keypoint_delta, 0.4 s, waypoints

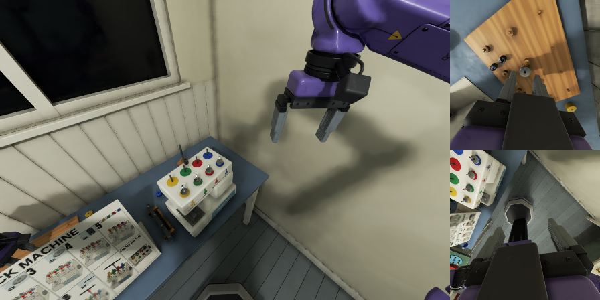R 160 198 261, 0 100 0, 100 0 3, 94. L -756 691 141, 0 100 0, -7 0 100, 36. Base. Camera 1465, 0 68 73, 100 0 0

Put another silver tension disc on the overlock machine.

R500500500 L499532500503499502503500502 B500500500
